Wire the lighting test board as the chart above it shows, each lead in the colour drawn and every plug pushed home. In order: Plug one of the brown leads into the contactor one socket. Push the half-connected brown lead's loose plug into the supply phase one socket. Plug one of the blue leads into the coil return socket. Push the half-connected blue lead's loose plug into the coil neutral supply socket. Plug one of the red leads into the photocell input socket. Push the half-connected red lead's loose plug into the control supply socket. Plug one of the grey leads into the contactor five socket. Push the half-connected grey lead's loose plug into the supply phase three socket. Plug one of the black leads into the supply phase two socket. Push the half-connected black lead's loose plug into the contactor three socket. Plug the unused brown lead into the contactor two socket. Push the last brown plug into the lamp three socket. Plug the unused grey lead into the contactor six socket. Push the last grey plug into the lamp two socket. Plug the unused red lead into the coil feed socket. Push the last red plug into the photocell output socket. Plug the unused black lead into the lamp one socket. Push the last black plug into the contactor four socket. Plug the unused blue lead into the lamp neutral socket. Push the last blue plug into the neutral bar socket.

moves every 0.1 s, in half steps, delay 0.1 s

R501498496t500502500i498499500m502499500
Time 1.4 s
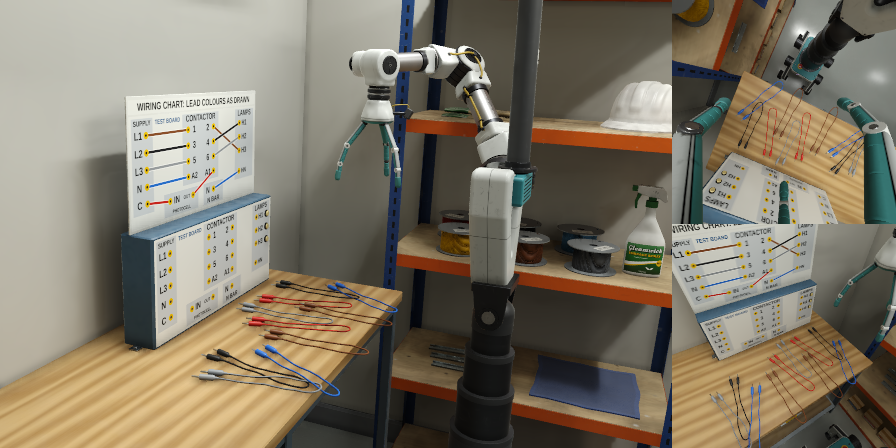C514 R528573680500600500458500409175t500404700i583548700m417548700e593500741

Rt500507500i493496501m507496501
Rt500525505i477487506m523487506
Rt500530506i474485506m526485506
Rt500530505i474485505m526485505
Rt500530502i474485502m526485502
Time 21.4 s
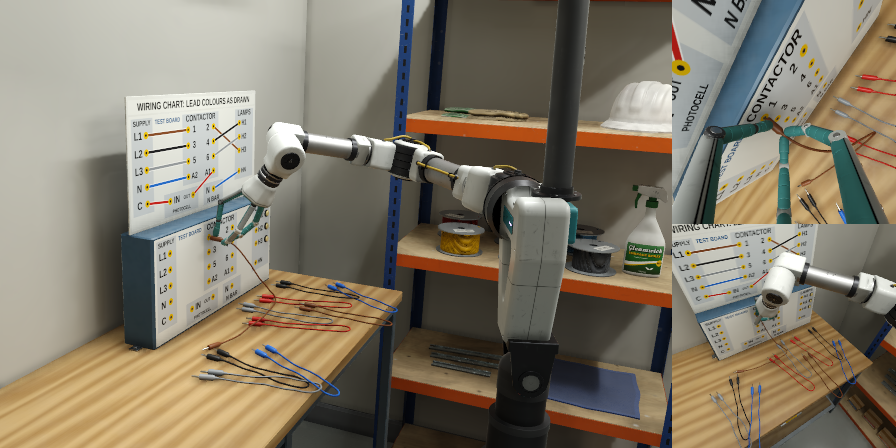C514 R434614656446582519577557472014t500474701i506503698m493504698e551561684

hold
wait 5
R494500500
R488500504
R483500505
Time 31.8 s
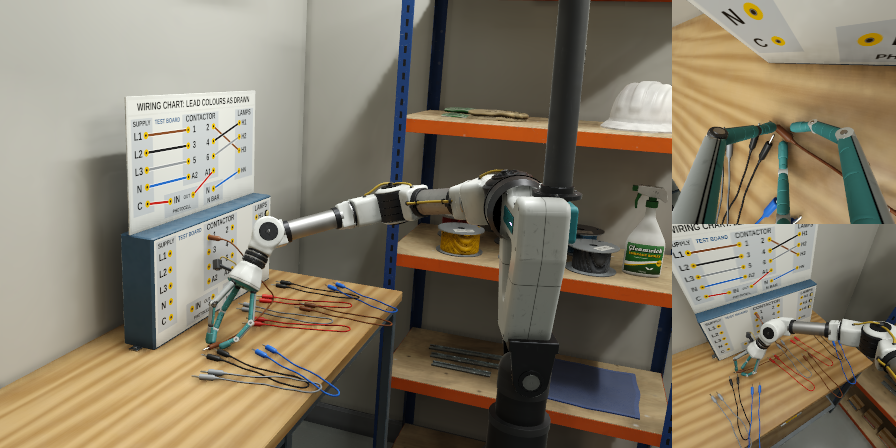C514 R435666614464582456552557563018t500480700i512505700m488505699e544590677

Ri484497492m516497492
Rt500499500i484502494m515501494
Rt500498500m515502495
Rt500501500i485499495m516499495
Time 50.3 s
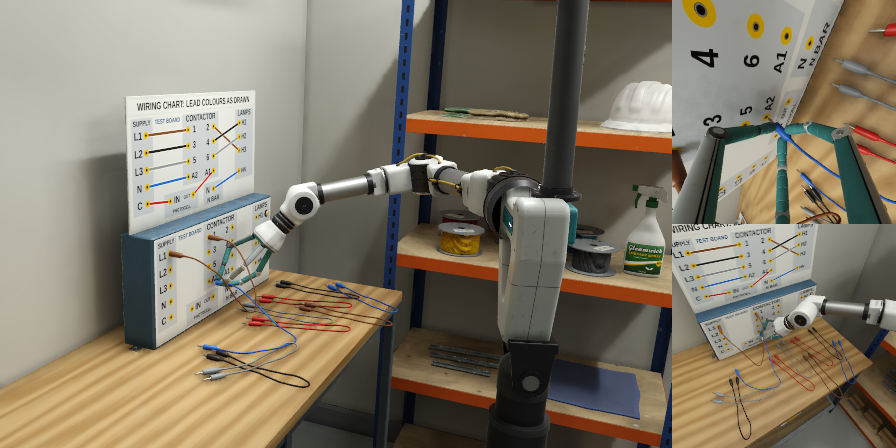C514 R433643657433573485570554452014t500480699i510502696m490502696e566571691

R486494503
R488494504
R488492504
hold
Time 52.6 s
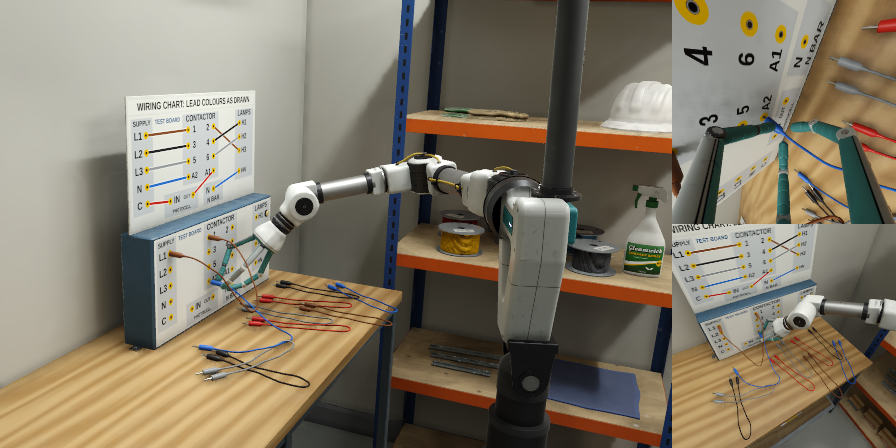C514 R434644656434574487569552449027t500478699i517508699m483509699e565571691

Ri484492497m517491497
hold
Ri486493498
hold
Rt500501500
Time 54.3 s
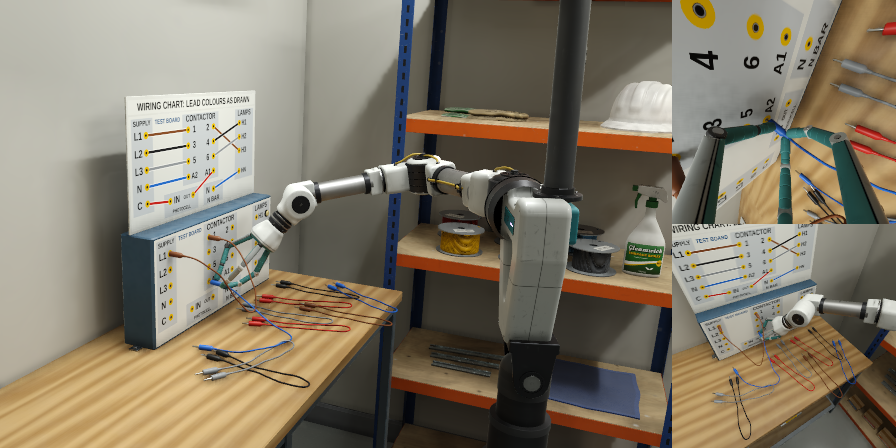C514 R432644657435575487569551449014t500479699i505508698m493508699e563571690

Ri492486495m514485493
Ri487478492m516479491
Ri487474490m515475490
Ri486476490m515477489
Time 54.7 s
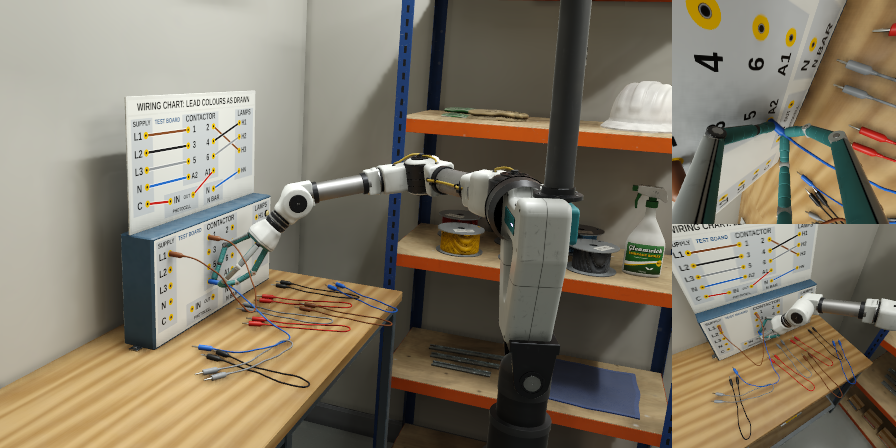C514 R431644657435575487570551450010t500476700i505502697m495502697e562571690

R490496505i485477489m516478488
Ri483479488m518480488
hold
hold
R492494505t500507499i516512503m485512503
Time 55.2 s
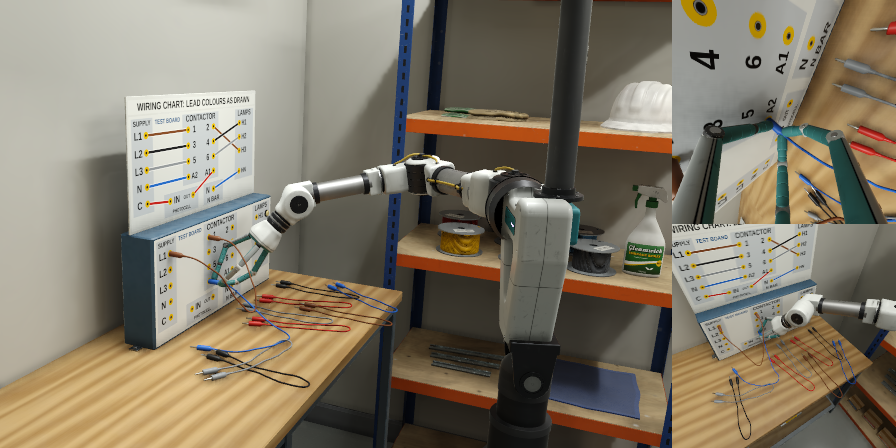C514 R432644657435575487569551450010t500474700i504500697m495500697e562571690

R495494502t500508499i518514503m482514503
R500496500t500508499i520515503m481515503
R514498490i507505502m493506502
R521494490i498498500m502499500
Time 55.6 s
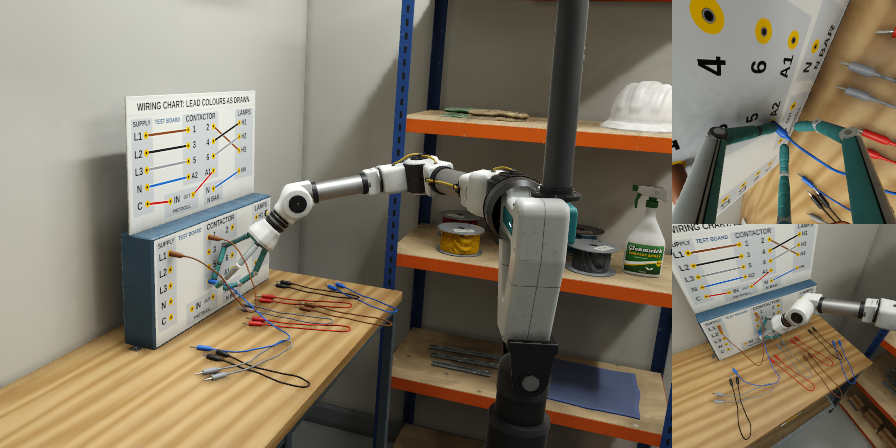C514 R431643658434574487569552449036t500481699i523515700m477514700e563571690

R524486492i495496500m505496500
R533470497i496497499
R546452502t500501500
R555442501502498494500t500498501i499499500
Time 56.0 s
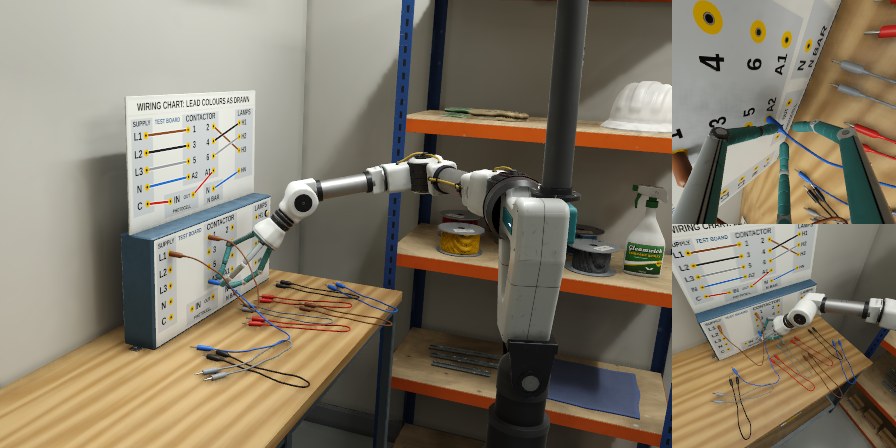C514 R434641658434574487569552449026t500483699i518511700m482511700e565571691

R557442495505498487500t500497500e534476511
R551450489509496476500t500497500e502470501
R544456484513494464500
R541462481516492457500
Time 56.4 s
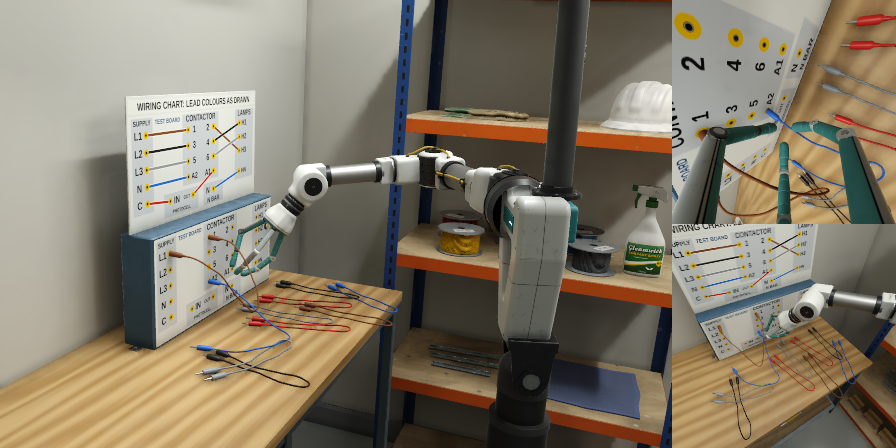C514 R443633658440579489573548452027t500480699i517510700m482511700e571567693

R539464480517492455500
R542464477515492454500
R542464477515492454500
R543464475517492453500
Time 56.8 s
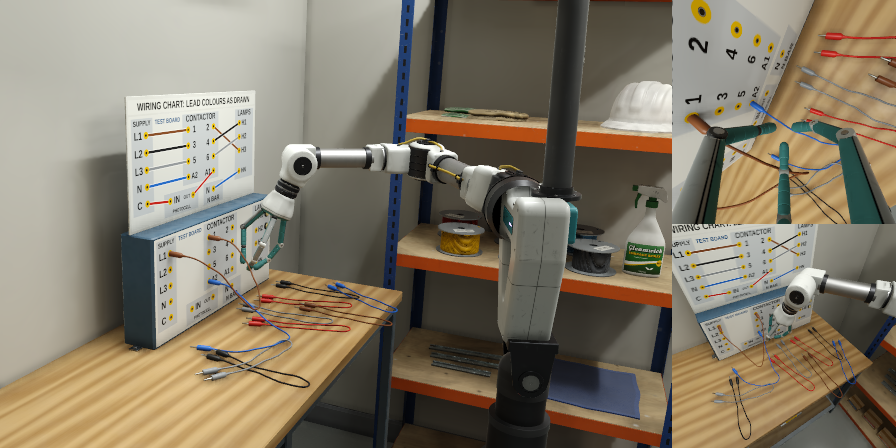C514 R451629655462592494585532459027t500480699i517510700m482511700e564561690

R543466475517492455500
R550464469517494466500
R556460463517494483500
R563460444517496506500
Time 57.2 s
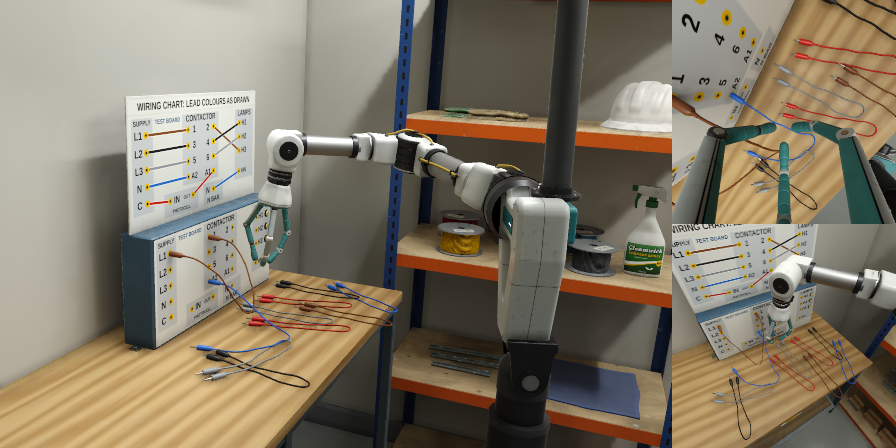C514 R461623651485599502592515465027t500480699i517510700m482511700e554555685

R565464422516496525500e544480518
R553478402516496538500
R537492392515494542500
R513510388514492543500
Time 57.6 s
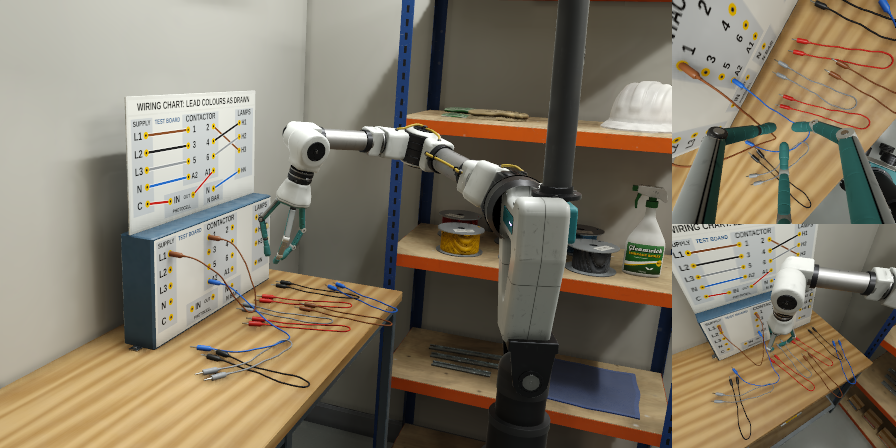C514 R468619640471595510590531469027t500480699i517510700m482510700e559552687

R494526387514490543500
R477540383510488536500
R465552381509488529500e420502456
R453564385505488517500
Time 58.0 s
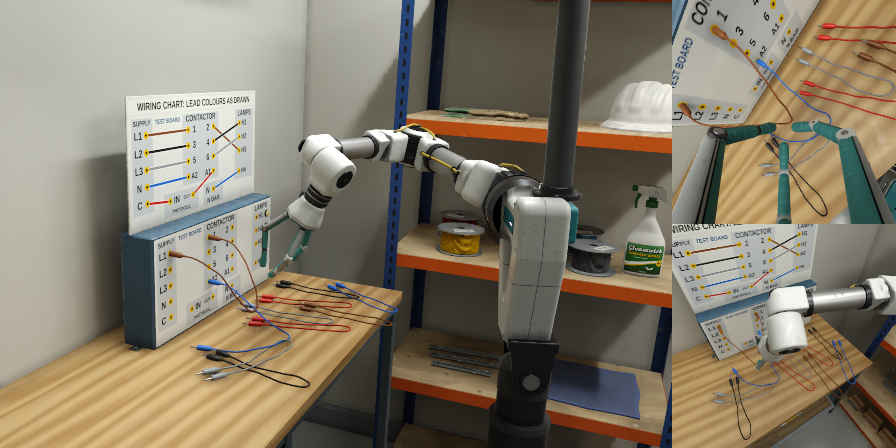C514 R465624620448584515581554477027t500480699i517510700m482510700e551552682

R446572393501488509500
R435582410501488504500
R427590431499488502500
R419598460500488500500e443548458
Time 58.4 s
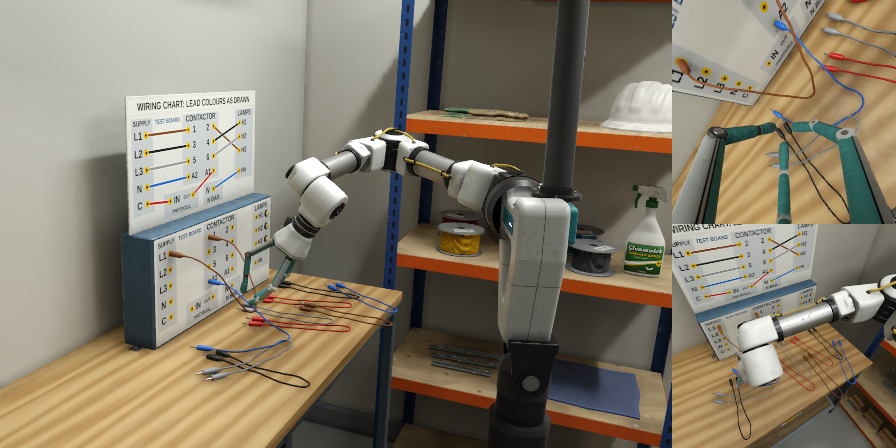C514 R456635606444582513580557483027t500480699i517510700m482510700e538554674

R415600488500490500500e460548470
R422588510499492502500
R436572517
R458546515499498502500
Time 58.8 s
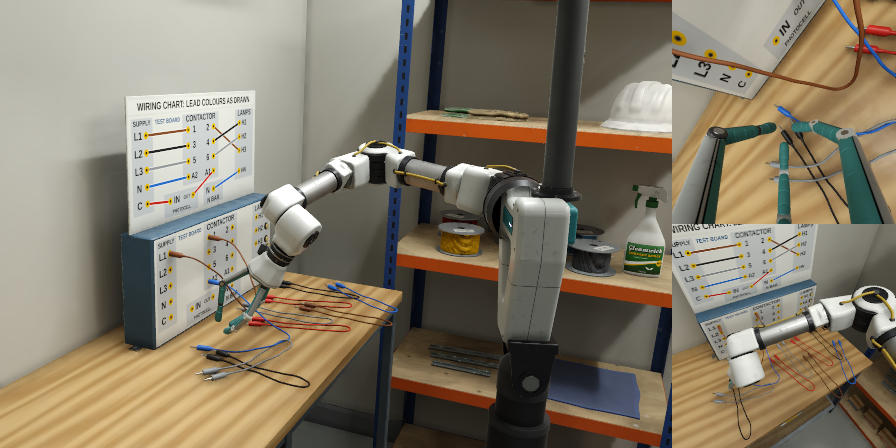C514 R441652604444582510581557487027t500480699i517510700m482510700e529563667

R478524507
hold
R498500499
hold
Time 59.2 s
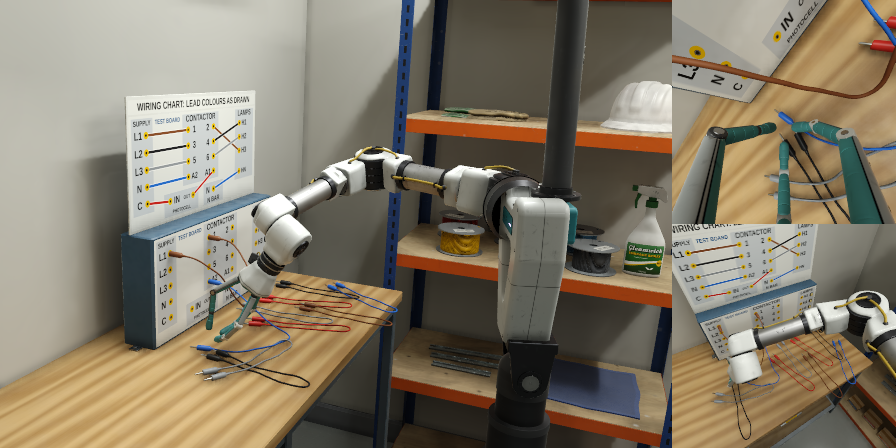C514 R438655605444582509581557487027t500480699i517510700m482510700e528565666

hold
R501498498
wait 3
R485512507
R469528516500498500500
R461542520
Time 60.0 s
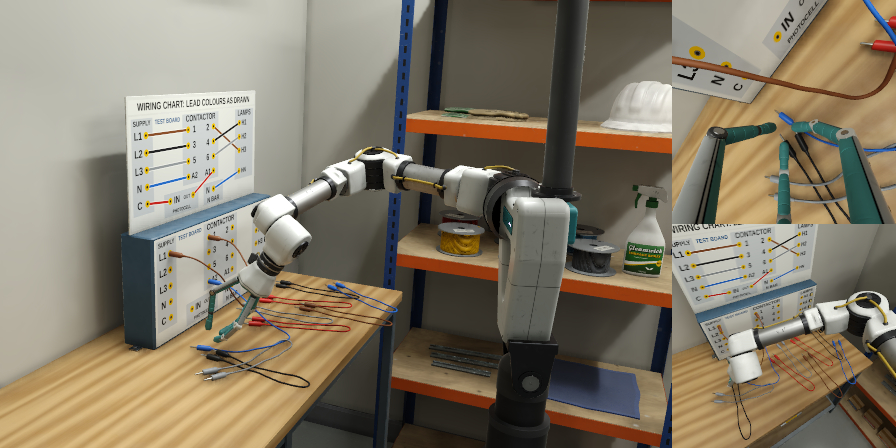C514 R437656605444582509581557487027t500480699i517510700m482510700e528565666

R466546517
R479542510
R490538503e493518491
R498526499
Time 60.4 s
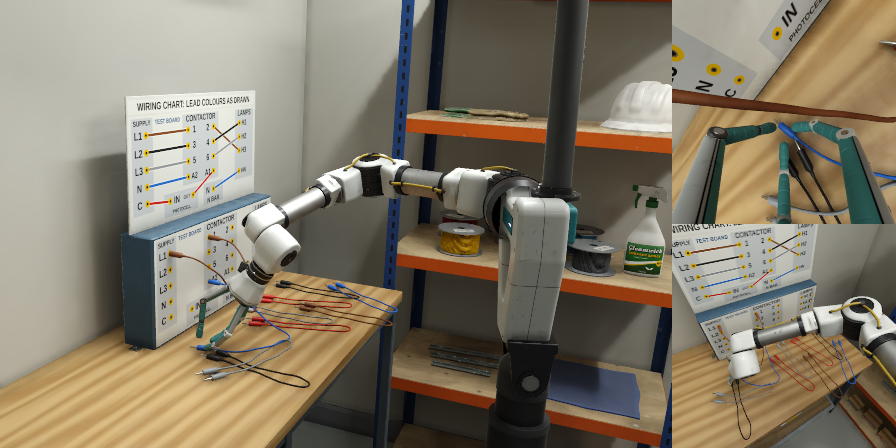C514 R431663609444582509581557487027t500480699i517510700m482510700e527569664

hold
Rm500501500
R500506500500500500500i500502500m500502500
hold
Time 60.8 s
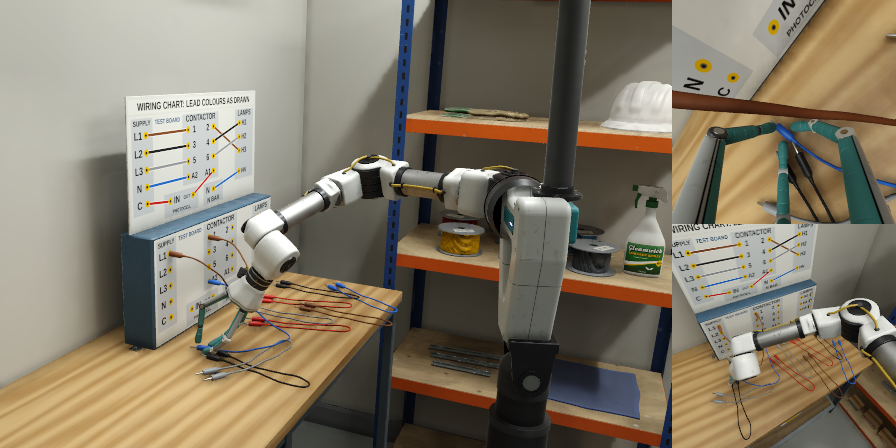C514 R431665609443582509581557488025t500480699i517508699m483508699e526570664

Ri500504501m499504501
Ri476489490m523488490
Rm524488490
hold
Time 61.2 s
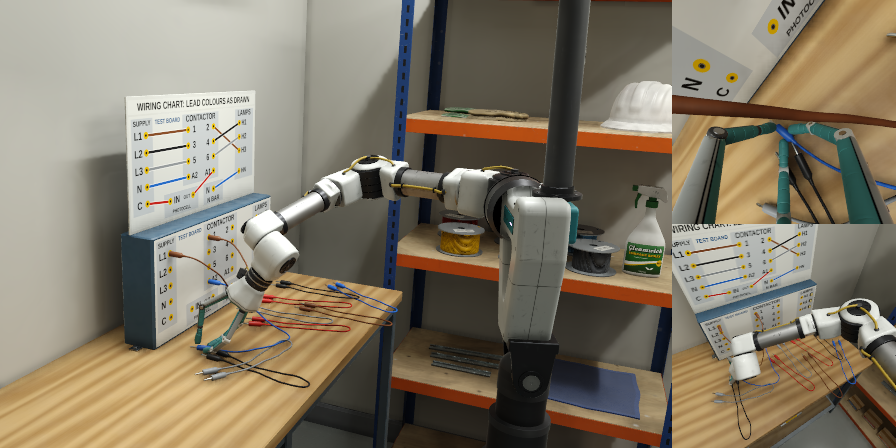C514 R430667609444582509581557488014t500480699i510502696m490501696e526571663

Ri483497494m517498494
Ri483500495m517500495
hold
hold
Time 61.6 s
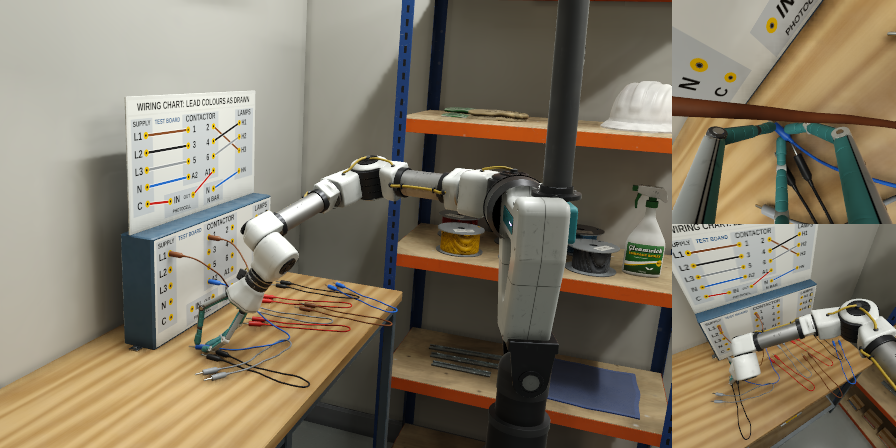C514 R431667609443582508581557488014t500479699i510502696m490501696e526570663

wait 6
R501498498
hold
hold
hold
R504472495509502499500
R504446489518506498500
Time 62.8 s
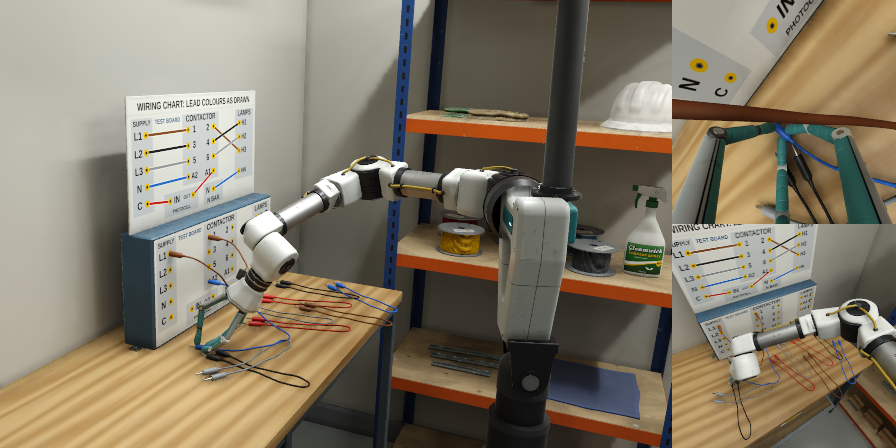C514 R430667609443582509581557488014t500480699i510502696m490502696e526570663

R497428480529510496500
R488426474536514494500
R480428478541516492500
R475430487542518490500
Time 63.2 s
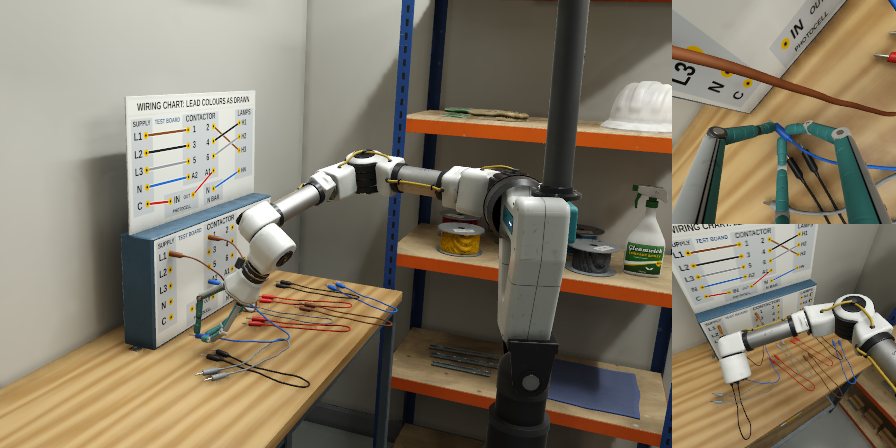C514 R430658608446581521582557491014t500480699i510502696m490502696e521565657

R475434504543518488500
R474442518543518488500
R470456529538516488500
R466472534531512490500
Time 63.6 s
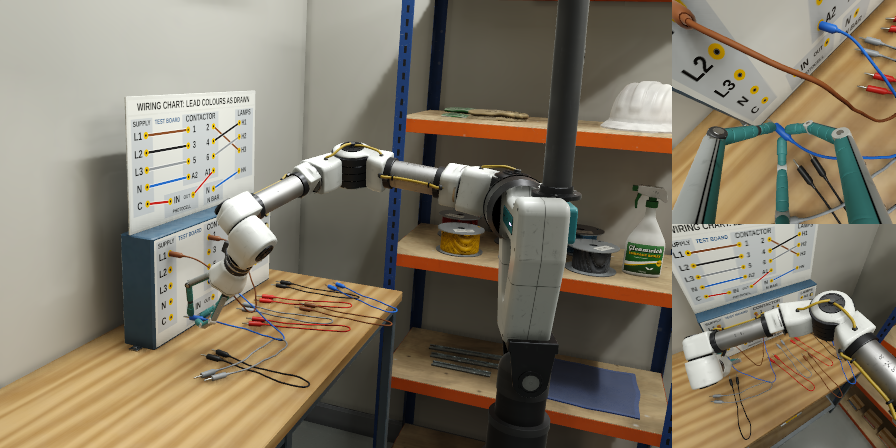C514 R426646610455576547585553497014t500480699i510502696m490502696e511559638

R469484527522508493500
R476492519
R484496509
R490496505
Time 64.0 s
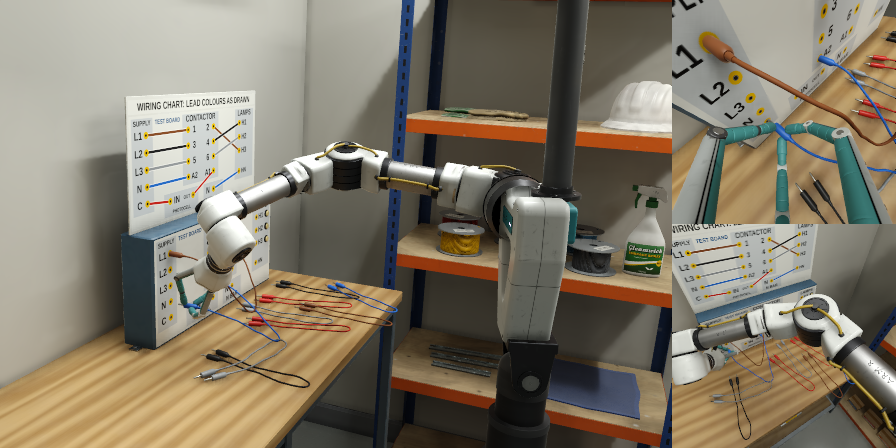C514 R421644615460571558587549499014t500480699i510502696m490502696e509559633

hold
R496498501
R499498497
hold
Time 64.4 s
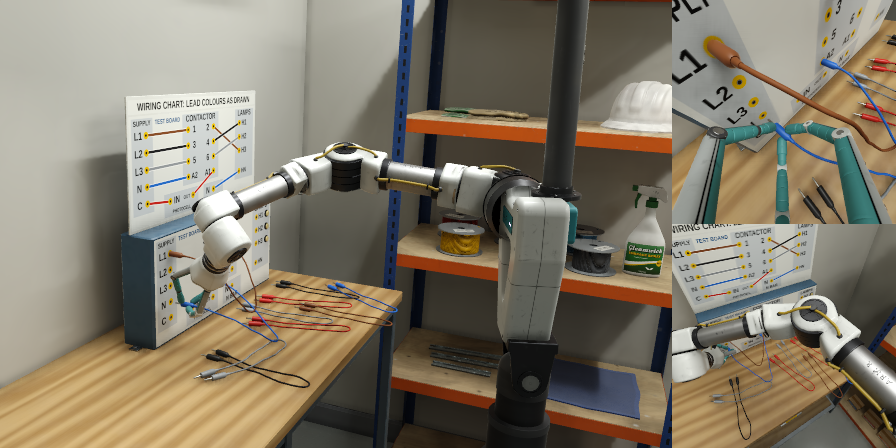C514 R420644616460571558587549499014t500480699i510502696m490502696e508559632

hold
hold
R496496501
R489494502499498502500
R483494505
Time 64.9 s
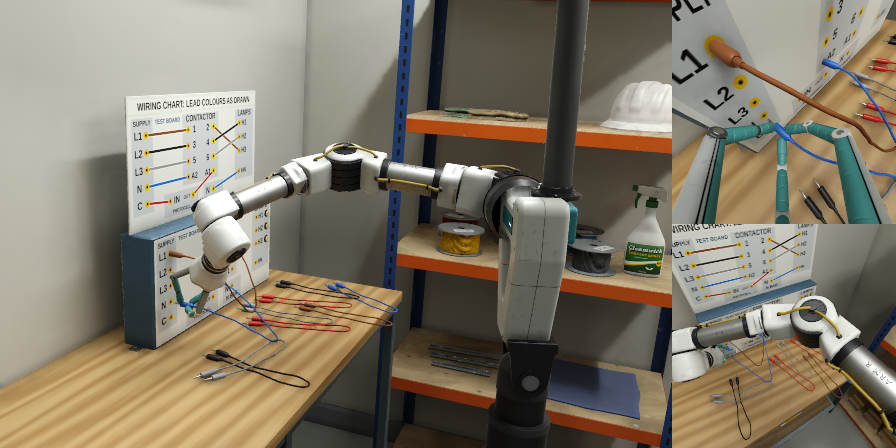C514 R419644616460571558587549499014t500480699i510502696m490502696e508560632

R483496505
R485496505502498501500
R486496503
R487494502
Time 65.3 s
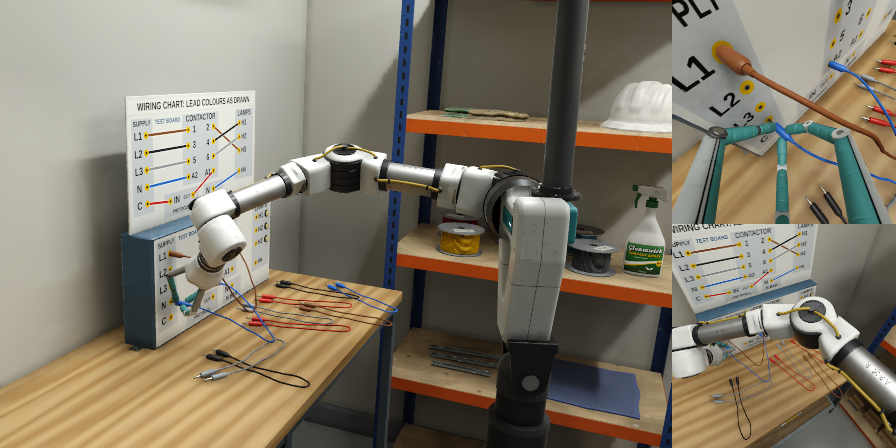C514 R416643617459571558587550500014t500480699i510503696m490502696e508560631

R487492502
R487494500
hold
hold
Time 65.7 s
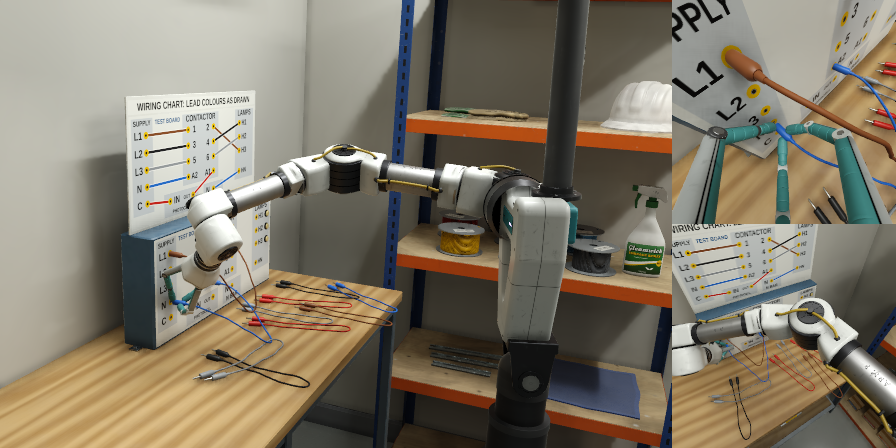C514 R414643617459571558587550501015t500480699i510504696m490503696e508560630

R498496499
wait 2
R504496499500500500500i491498497m509498497
R510498497i500499500m500499500
R514500497t500499500i501500500m499500500e501494503
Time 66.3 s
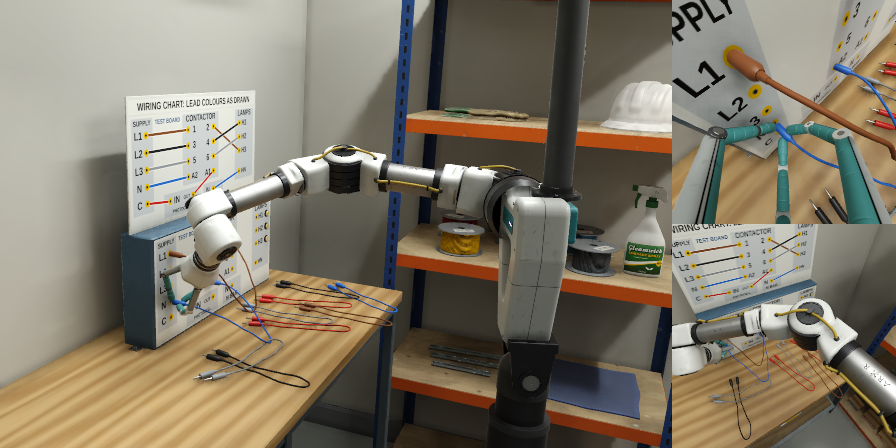C514 R414643617459571558587550501015t500480699i510505697m490504697e508561630

R519500494t500498500i501501500m499501500
R524502494500502500500i501502500m499502500
R526502493500504500500t500499500
R521504495t500501500i503503501m497503501
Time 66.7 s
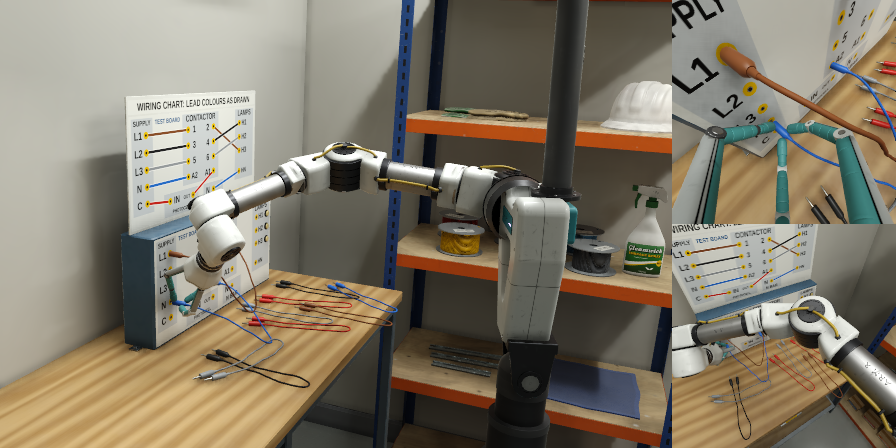C514 R417643617459571558587550500019t500478699i512505697m488504697e508559631

Rt500501500i504504501m495504501
hold
Ri502502501
R503498499m499501501
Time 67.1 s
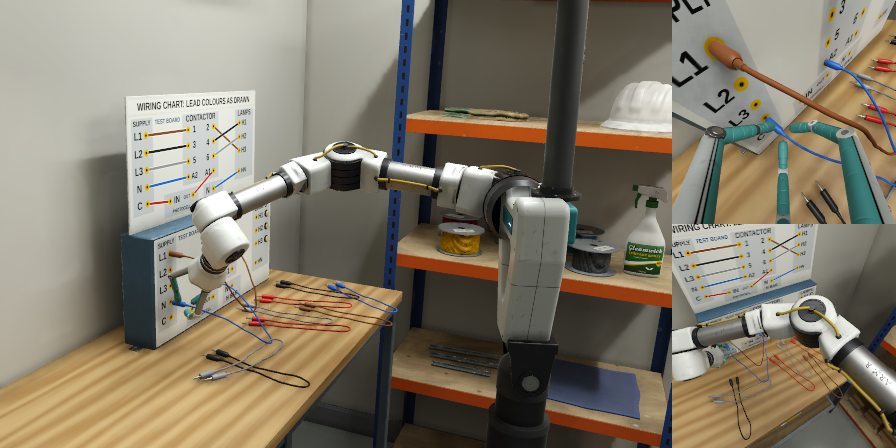C514 R418644617460571558587550499026t500478700i516509698m484508698e508559631

hold
Ri484491498m516492498
hold
Rm514493498
hold
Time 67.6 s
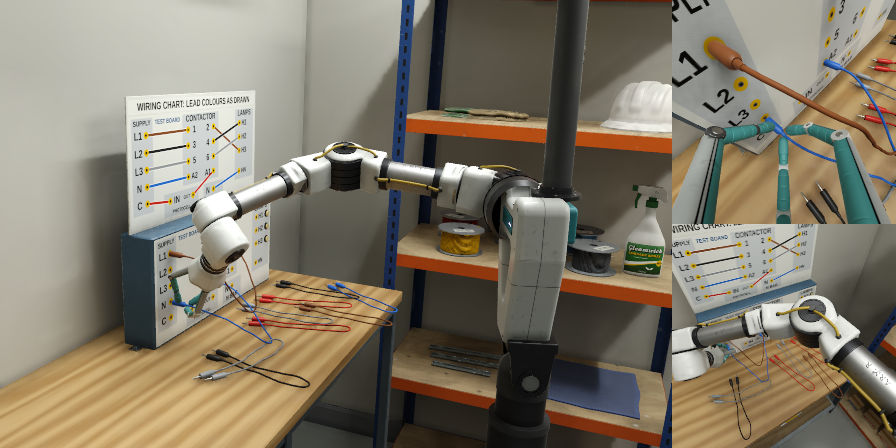C514 R418644617460571558587550499012t500477700i506503698m493503698e508559631

Rm507497498
hold
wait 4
R493496502
R483496505
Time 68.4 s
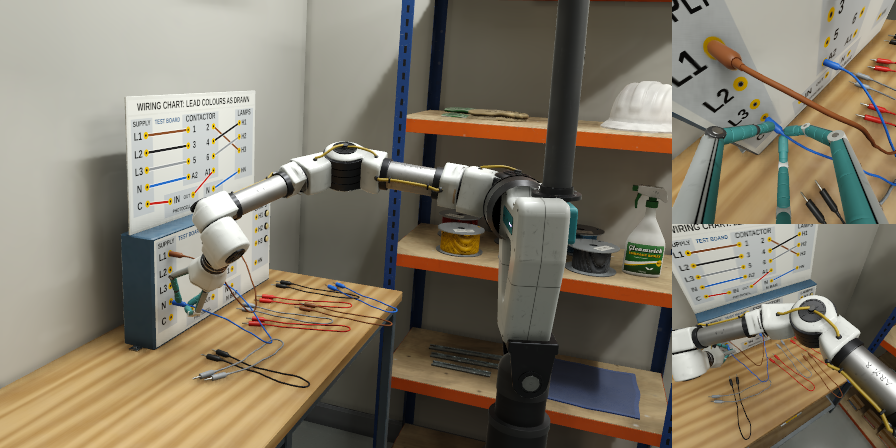C514 R419644617460571558587550499012t500477700i506503698m493503698e508559631

R476496506
R474496507
R476496506
R483498505i492493497m508492497
